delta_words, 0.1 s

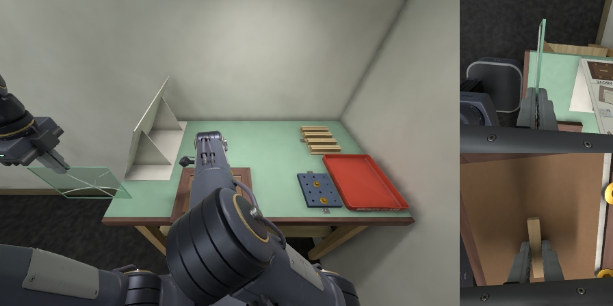R -57 546 335, 0 100 -7, 0 7 100, 14. L -434 340 275, 0 100 0, 0 0 100, 2. Base. Head 0 46. Camera 1451, 0 72 70, 100 0 0

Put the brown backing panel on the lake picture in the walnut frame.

R down 6 away 1 tipaway 0 close 13 L up 1 close 2 B500500500 E501500
